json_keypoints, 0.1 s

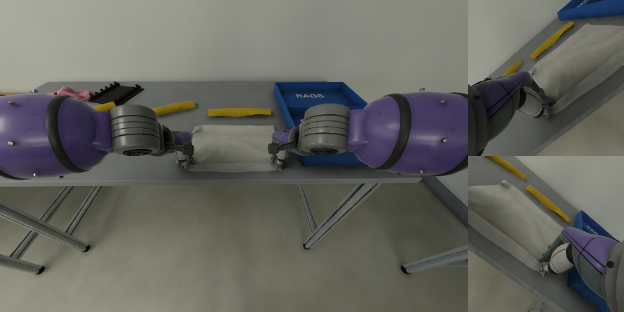R 515 -124 877, 1 0 -100, 99 10 1, 0, tips 15 38 126, 22 51 126, 4 50 126, -12 47 122. L 511 135 877, 1 0 -100, -99 10 -1, 0, tips 15 -39 125, 22 -52 126, 3 -50 125, -12 -47 122. Base. Head 0 46. Camera 186 0 1239, 70 0 -72, 0 -100 0
{"right": {"points": [513.3, -124.8, 996.5, 505.1, -125.4, 876.4, 525.0, -123.3, 876.7], "thumb": [14.7, 37.9, 125.5], "index": [22.1, 50.7, 125.8], "middle": [4.1, 49.6, 126.2], "ring": [-12.3, 46.9, 121.7]}, "left": {"points": [509.8, 134.9, 996.5, 501.3, 135.7, 876.4, 521.2, 133.7, 876.7], "thumb": [14.5, -39.0, 125.4], "index": [21.6, -51.7, 126.1], "middle": [3.4, -50.3, 125.4], "ring": [-12.2, -47.5, 122.0]}, "base": [0.0, 0.0, 0.000], "head": [0.000, 0.800]}

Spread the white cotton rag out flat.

{"right": {"points": [517.1, -125.8, 1010.5, 510.1, -126.3, 890.3, 530.0, -124.3, 890.8], "thumb": [15.5, 51.2, 120.9], "index": [20.7, 43.4, 123.1], "middle": [4.6, 44.8, 123.7], "ring": [-12.3, 47.6, 121.7]}, "left": {"points": [514.6, 136.0, 1010.5, 507.2, 136.9, 890.3, 527.1, 134.8, 890.7], "thumb": [15.6, -52.0, 121.4], "index": [20.5, -43.3, 123.2], "middle": [3.7, -48.1, 124.4], "ring": [-12.2, -48.2, 121.9]}, "head": [0.000, 0.798]}
